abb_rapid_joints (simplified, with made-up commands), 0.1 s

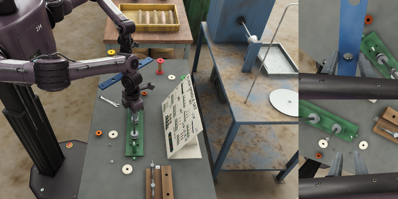R joints 102 4 -117 73 -68 18 -67, 537 -4 287, 0 -1 -100, 73 -68 1, 23. L joints 81 80 -106 112 -68 -11 0, 368 380 201, 0 1 -100, 87 -50 0, 41. Torso joints 871. Base. Camera 789 -678 1124, -18 67 -72, 96 27 2
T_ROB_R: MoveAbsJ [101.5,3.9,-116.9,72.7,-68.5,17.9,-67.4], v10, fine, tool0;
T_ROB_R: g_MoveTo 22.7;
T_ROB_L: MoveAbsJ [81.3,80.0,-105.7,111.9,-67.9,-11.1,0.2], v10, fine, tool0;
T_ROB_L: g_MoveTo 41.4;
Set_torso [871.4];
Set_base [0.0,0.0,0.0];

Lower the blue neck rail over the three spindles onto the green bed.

T_ROB_R: MoveAbsJ [101.5,4.1,-116.8,72.9,-68.4,17.8,-67.4], v10, fine, tool0;
T_ROB_L: MoveAbsJ [84.2,76.0,-101.2,117.2,-75.3,-9.4,17.8], v400, fine, tool0;
T_ROB_L: g_MoveTo 31.5;
Set_base [-0.1,0.0,0.0];
